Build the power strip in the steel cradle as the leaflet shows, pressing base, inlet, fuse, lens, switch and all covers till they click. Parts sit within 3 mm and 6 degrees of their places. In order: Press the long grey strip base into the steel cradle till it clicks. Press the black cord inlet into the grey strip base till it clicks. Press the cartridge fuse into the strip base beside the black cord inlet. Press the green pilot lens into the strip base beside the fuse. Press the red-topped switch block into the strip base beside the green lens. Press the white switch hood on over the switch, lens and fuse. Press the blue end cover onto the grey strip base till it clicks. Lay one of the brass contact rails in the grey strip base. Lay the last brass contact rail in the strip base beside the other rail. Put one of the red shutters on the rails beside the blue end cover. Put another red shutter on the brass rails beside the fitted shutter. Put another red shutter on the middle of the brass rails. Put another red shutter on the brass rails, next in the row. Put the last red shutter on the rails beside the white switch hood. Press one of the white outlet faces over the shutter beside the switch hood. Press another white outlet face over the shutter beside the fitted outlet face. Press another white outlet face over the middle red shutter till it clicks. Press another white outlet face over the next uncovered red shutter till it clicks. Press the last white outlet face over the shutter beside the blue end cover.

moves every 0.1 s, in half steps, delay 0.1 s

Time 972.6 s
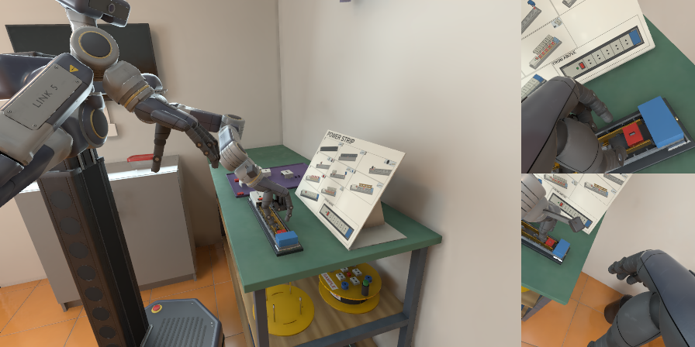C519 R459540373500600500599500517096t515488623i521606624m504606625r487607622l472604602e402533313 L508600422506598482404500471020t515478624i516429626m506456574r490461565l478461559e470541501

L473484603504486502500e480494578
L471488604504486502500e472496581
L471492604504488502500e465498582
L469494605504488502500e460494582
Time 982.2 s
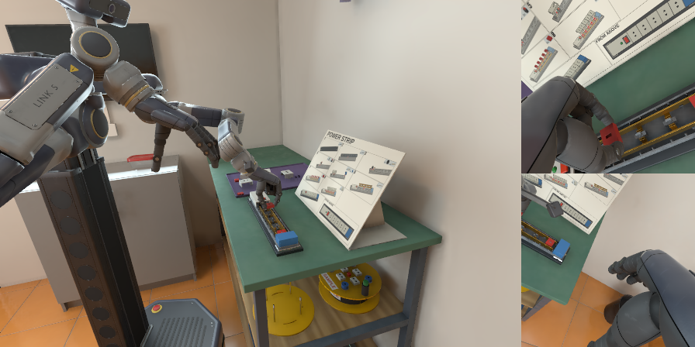C519 R459540373500600500599500517096t515488623i521606624m504606625r487607622l472604602e402533313 L503599438500600500406500467011t515471624i515435625m506455563r490457556l478459551e470536507

L514524444499508498500
L509526464499506498500
L504516485
hold
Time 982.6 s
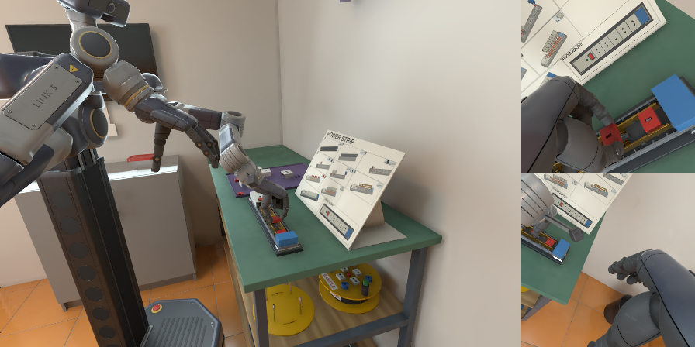C519 R459540373500600500599500517096t515488623i521606624m504606625r487607622l472604602e402533313 L507604424500600501404500473011t515471624i515435625m506455563r490457556l478459551e471538494

hold
hold
hold
hold
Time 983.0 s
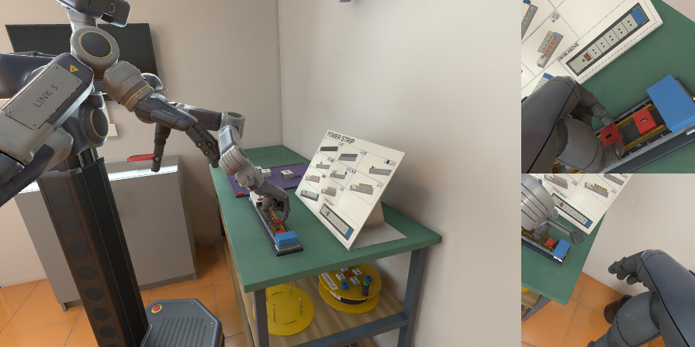C519 R459540373500600500599500517096t515488623i521606624m504606625r487607622l472604602e402533313 L507605424501600500404501473011t515471624i515435625m506455563r490457556l478459551e471539494

L498500504
hold
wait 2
L498500501
L500504503501500502500
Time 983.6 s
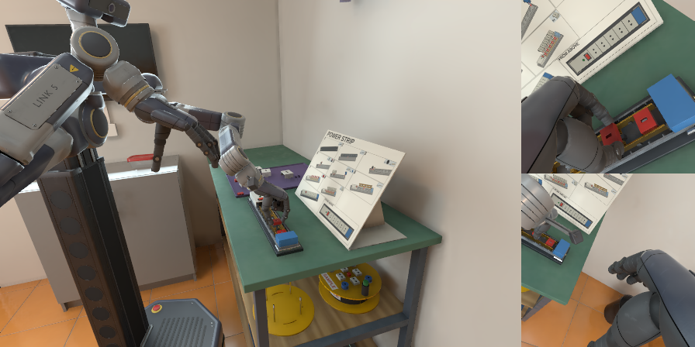C519 R459540373500600500599500517096t515488623i521606624m504606625r487607622l472604602e402533313 L507605424501600500404501473011t515471624i515436625m506455563r490457556l478459551e471539494

L500506503
L498506501
L498506501
L498506501
